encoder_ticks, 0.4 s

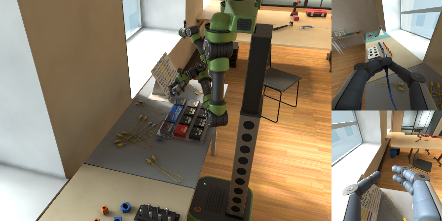R joints 38 7 126 -1 -63 100, 470 -634 509, 15 -92 -35, -98 -19 9, 24, tips 0 -21 145, 12 20 147, -12 20 147. L joints -61 -16 135 -74 -103 154, 326 186 440, 25 93 -27, 93 -31 -22, 0, tips 0 10 144, 12 3 140, -12 -14 146. Torso joints 838. Base. Camera -127 1641 1313, 27 -79 -55, -95 -31 -2
2476,2133,3483,2041,1337,3186,24,0,-21,145,12,20,147,-12,20,147,1355,1870,3585,1206,876,3795,0,0,10,144,12,3,140,-12,-14,146,838,0,0,2048

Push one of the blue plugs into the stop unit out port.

2477,2132,3484,2042,1337,3186,24,0,-21,145,12,20,146,-12,20,147,1443,1877,3530,1461,934,3779,0,0,-9,134,12,7,138,-12,15,129,838,0,0,2048
